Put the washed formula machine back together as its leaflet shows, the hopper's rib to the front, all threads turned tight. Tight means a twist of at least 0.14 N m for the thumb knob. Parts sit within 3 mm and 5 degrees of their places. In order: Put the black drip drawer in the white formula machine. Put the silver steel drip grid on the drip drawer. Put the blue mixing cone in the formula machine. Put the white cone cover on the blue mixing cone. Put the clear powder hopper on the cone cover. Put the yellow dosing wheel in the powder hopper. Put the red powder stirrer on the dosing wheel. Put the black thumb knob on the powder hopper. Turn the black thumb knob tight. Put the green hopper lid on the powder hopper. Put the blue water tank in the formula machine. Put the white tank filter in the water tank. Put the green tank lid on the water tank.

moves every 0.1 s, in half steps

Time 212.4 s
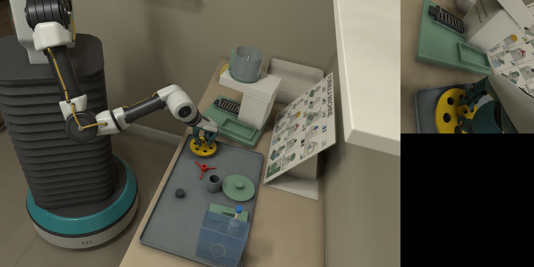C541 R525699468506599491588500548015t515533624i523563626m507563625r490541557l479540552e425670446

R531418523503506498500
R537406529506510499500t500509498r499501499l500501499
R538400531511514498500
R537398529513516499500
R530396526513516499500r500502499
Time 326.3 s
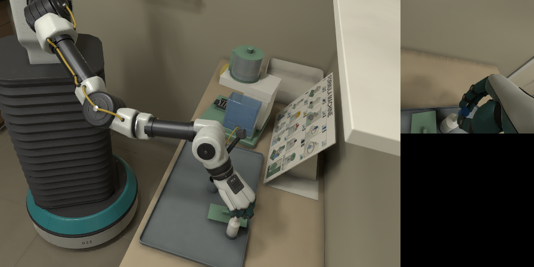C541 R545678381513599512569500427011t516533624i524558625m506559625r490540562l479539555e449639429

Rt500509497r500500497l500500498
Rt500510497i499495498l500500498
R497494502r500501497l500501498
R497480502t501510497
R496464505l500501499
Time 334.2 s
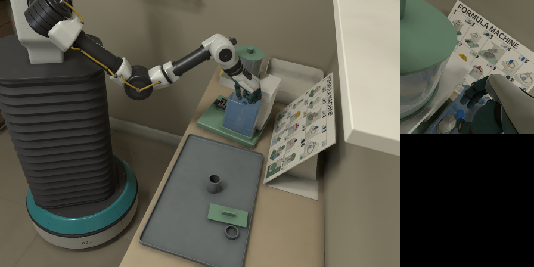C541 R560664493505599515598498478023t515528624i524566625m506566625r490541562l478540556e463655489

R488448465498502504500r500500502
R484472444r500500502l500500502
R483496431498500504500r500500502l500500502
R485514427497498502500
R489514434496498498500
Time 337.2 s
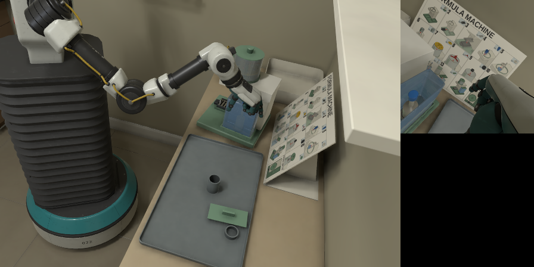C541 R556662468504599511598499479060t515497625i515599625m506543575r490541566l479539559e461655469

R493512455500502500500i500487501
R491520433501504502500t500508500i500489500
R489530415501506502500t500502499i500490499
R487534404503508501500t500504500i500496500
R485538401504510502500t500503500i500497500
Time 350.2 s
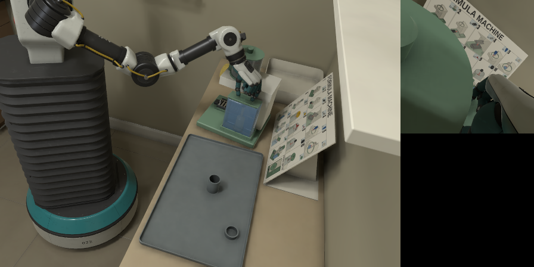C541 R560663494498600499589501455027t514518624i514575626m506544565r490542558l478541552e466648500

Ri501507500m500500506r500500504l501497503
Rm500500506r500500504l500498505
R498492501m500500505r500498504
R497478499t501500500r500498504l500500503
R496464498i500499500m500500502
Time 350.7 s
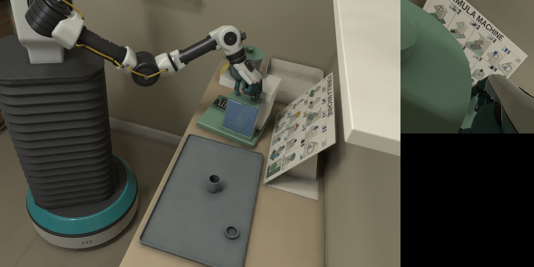C541 R560661493498600499589502455034t515514624i515582626m506544573r490540564l478539557e467648500

R489462486i500498500m500500501r500500502l501500502
R481470469t500493500i500505500m500500501
R468476445503502501500
R460480424504504500500
R455482408504504500500
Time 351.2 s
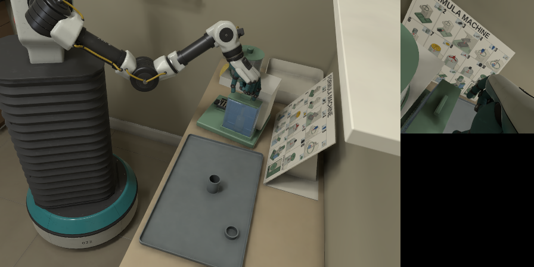C541 R554655482498600501589502454042t515508624i515586626m506544574r490541566l479539559e467650492

R452484405
R453488409498500501500
R455492417496498500500
R459498431496496500500
R464504447
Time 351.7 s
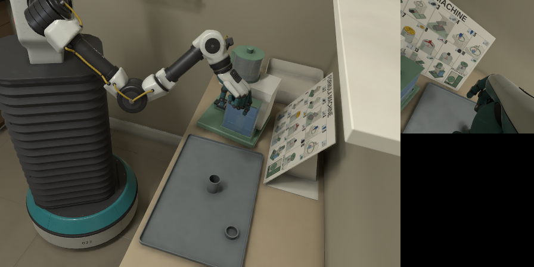C541 R543653459499600500589501454043t515507624i515587626m506544574r490541566l479539559e461656468

R475508464498498501500
R483508477
R492504491
R496500498
hold
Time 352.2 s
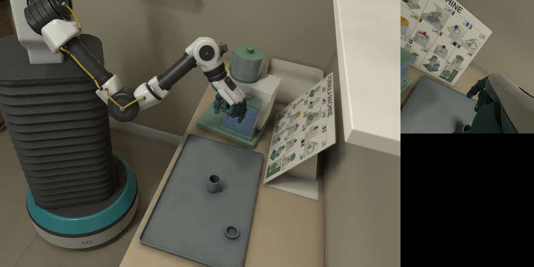C541 R539655453498600499589501455043t515507624i515587626m506544574r490541566l479539559e456657460

hold
hold
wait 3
R506498517t500508500i500494500
R515498535t500513500i500489500
R526498557t500512500i500489500
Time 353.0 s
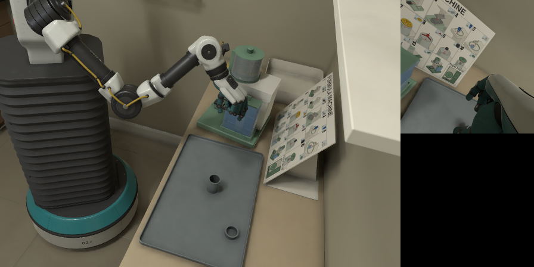C541 R542656458498600499589501455030t515516624i515579626m506544574r490541566l479539559e458657465

R533496571499502498500t500510500i500488500
R538500580t500509500i500487500
R539502582501500497500t500509500i500487500
R538506580t500509500i500493500
R535508575t500504500i500496500
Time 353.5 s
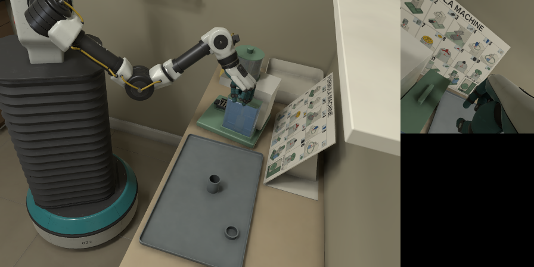C541 R552657478499600499589501455009t515530625i515563626m506544574r490541566l479539559e464653486

R532514567501502497500t500504500
R526516557t501503499i501494499m500500499r500500499
R518514541t500502500i500499500m500500501r500499500
R510510527i500501500m500500501
R505504516r500500501
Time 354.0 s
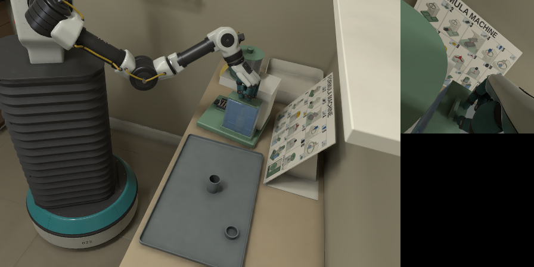C541 R558662489500600500589500454005t515532625i516561626m506544575r490540566l479539559e466650497

R502498511
R501496509m500500499
R501496509
R501496509
R501496509
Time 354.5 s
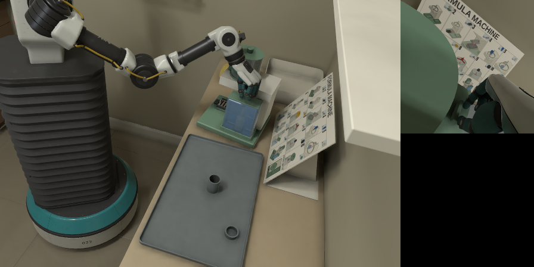C541 R559662491500600500589500454005t515532625i516561626m506544574r490540566l479539559e466649498

hold
R499496503
hold
hold
R496496500
R496496498
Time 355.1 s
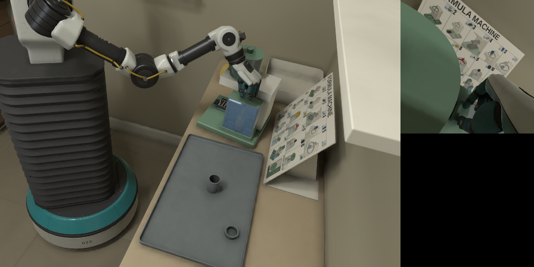C541 R559662492500600500589500454005t515532625i516561626m506544574r490540566l479539559e466649499

R495498496
R495498496
R492496495
R493494493t500495500i499505500
R489488486t500483500i499517500
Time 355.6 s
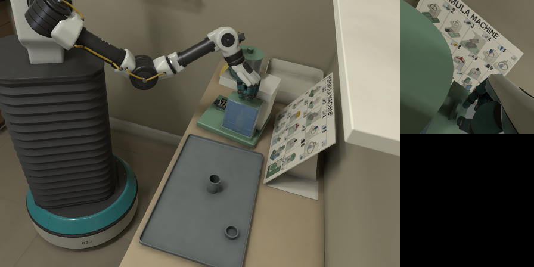C541 R558662490500600500589500454009t515530625i515564626m506544574r490540566l479539559e466650498

R485482476t500478500i499522500
R477478460
R469476446
R460476428
R455478420
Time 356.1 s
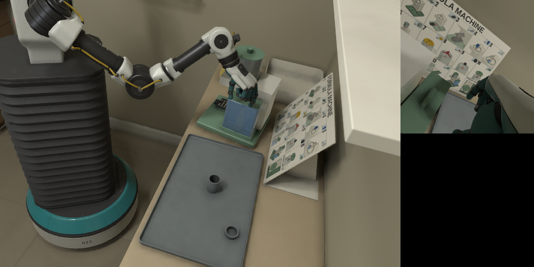C541 R551657476500600500589500454039t515510625i514584626m506544574r490540566l479539559e464653488

R453484414
R453486414
R455488420
R459490431
R466492441
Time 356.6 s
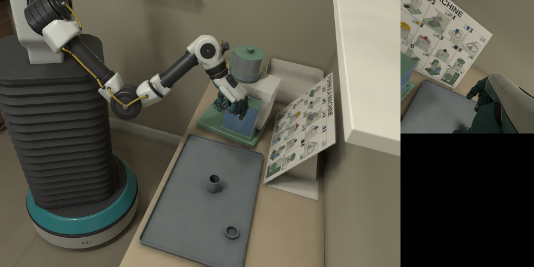C541 R540654455500600500589500454040t515509625i514584626m506544574r490540566l479539559e458657464

R472494451
R479496463
R485496476
R491494489
hold
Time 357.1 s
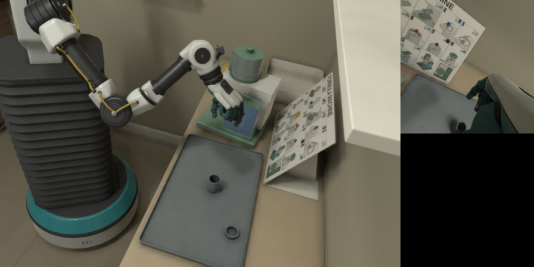C541 R536654447500600500589500454040t515509625i514584626m506544574r490540566l479539559e453656451

hold
hold
hold
hold
hold
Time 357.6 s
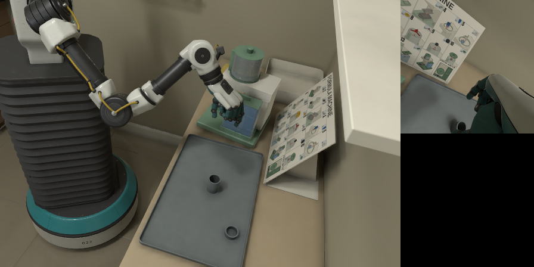C541 R537654447500600500589500454040t515509625i514584626m506544574r490540566l479539559e453656451

hold
hold
hold
hold
hold
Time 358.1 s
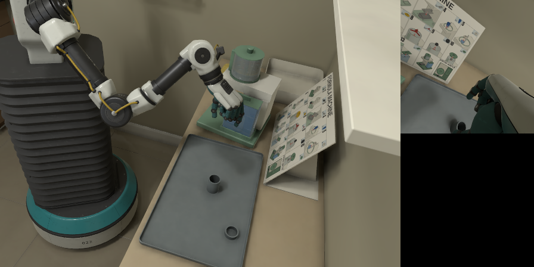C541 R537654447500600500589500454040t515509625i514584626m506544574r490540566l479539559e453656451

done
